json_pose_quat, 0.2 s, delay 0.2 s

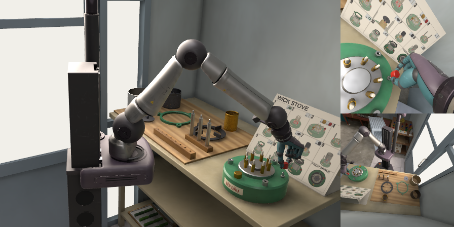R 631 -136 124, 2 -6 -100, 92 39 -1, 9, tips 15 29 124, 15 62 125, 6 45 62, -10 43 56, -22 41 51. Base. Camera -98 -1204 776, 23 90 -37, 97 -22 6
{"arm": {"position": [0.631, -0.136, 0.124], "rotation": [0.025, 0.553, 0.832, -0.022], "gripper": 0.009, "thumb": [0.015, 0.029, 0.124], "index": [0.015, 0.062, 0.125], "middle": [0.006, 0.045, 0.062], "ring": [-0.010, 0.043, 0.056], "little": [-0.022, 0.041, 0.051]}, "base": [0.000, 0.000, 0.000]}

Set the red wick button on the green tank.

{"arm": {"position": [0.631, -0.140, 0.117], "rotation": [0.024, 0.564, 0.825, -0.023], "gripper": 0.000, "thumb": [0.016, 0.043, 0.120], "index": [0.017, 0.047, 0.120], "little": [-0.021, 0.041, 0.051]}}
